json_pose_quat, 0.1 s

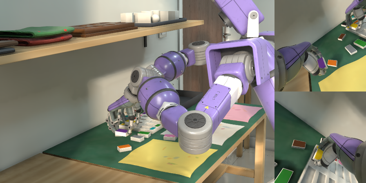R 573 112 36, -1 0 -100, 100 6 -1, 42, tips 15 18 125, 23 75 125, 7 74 125, -10 43 56. L 440 350 88, 0 0 -100, -100 -5 0, 41, tips 15 -18 124, 24 -74 125, 6 -74 125, -10 -43 55. Base. Camera -378 1435 544, 55 -80 -23, -83 -56 -3
{"right": {"position": [0.573, 0.112, 0.036], "rotation": [0.001, -0.687, -0.727, 0.003], "gripper": 0.042, "thumb": [0.015, 0.018, 0.125], "index": [0.023, 0.075, 0.125], "middle": [0.007, 0.074, 0.125], "ring": [-0.010, 0.043, 0.056]}, "left": {"position": [0.440, 0.350, 0.088], "rotation": [0.001, 0.724, -0.690, 0.001], "gripper": 0.041, "thumb": [0.015, -0.018, 0.124], "index": [0.024, -0.074, 0.125], "middle": [0.006, -0.074, 0.125], "ring": [-0.010, -0.043, 0.055]}, "base": [0.000, 0.000, 0.000]}

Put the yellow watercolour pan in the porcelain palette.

{"right": {"position": [0.573, 0.112, 0.033], "gripper": 0.027, "thumb": [0.016, 0.028, 0.123], "index": [0.023, 0.069, 0.124], "middle": [0.006, 0.069, 0.124], "ring": [-0.010, 0.043, 0.055]}, "left": {"gripper": 0.027, "thumb": [0.016, -0.030, 0.123], "index": [0.023, -0.068, 0.124], "middle": [0.006, -0.068, 0.123]}}
